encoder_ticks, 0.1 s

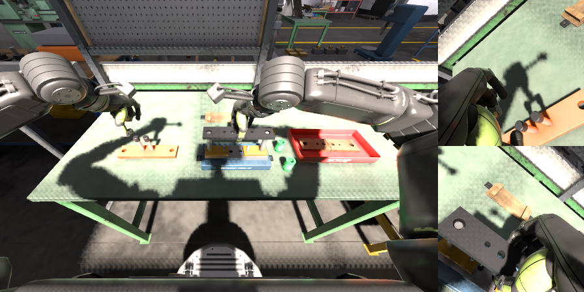R joints 97 35 -76 123 68 -92 81, 431 -55 136, -1 8 -100, 99 11 0, 42, tips 16 21 124, 21 78 125, 4 77 126, -12 75 122, -28 73 109. L joints 97 67 -77 122 72 -83 55, 459 269 131, 0 0 -100, -100 -2 0, 31, tips 16 -16 107, 16 -79 108, 6 -43 74, -10 -41 66, -22 -39 60. Torso joints 321. Base. Head 0 48. Camera 102 1 438, 67 0 -74, 0 -100 0
3151,2444,1180,3442,2827,1003,2967,42,16,21,124,21,78,125,4,77,126,-12,75,122,-28,73,109,3148,2814,1168,3431,2864,1098,2671,31,16,-16,107,16,-79,108,6,-43,74,-10,-41,66,-22,-39,60,321,0,0,2048,2049,2593

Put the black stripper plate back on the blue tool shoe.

3148,2444,1178,3444,2822,1004,2968,27,17,64,106,20,53,119,5,61,121,-12,69,121,-28,73,109,3148,2815,1168,3432,2864,1098,2671,31,16,-15,108,16,-80,108,6,-43,74,-10,-41,66,-22,-39,60,321,0,0,2048,2048,2592
